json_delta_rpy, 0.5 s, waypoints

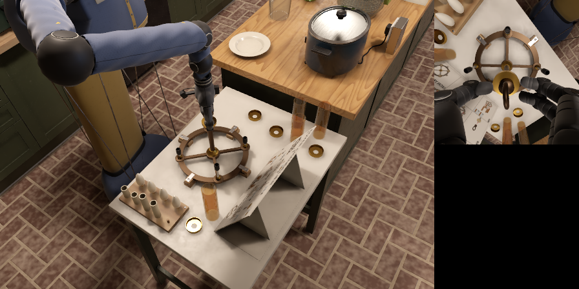R 632 -173 228, 1 0 -100, -57 82 -1, 48, tips 0 -36 159, 15 34 160, -15 34 161. Base. Camera 1180 -1000 1255, -34 54 -77, 88 46 -7

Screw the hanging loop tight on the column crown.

{"arm": {"position": {"x": 1.2, "y": 0.0, "z": 12.4}, "rotation": {"roll": -0.4, "pitch": 0.3, "yaw": 56.0}, "thumb": {"thumb_x": 0.0, "thumb_y": -0.3, "thumb_z": -0.1}, "index": {"index_x": 0.0, "index_y": 0.0, "index_z": -0.1}, "middle": {"middle_x": 0.0, "middle_y": 0.9, "middle_z": -0.7}}, "base": {"forward": -0.2, "left": 0.2, "turn_left": 0.0}}
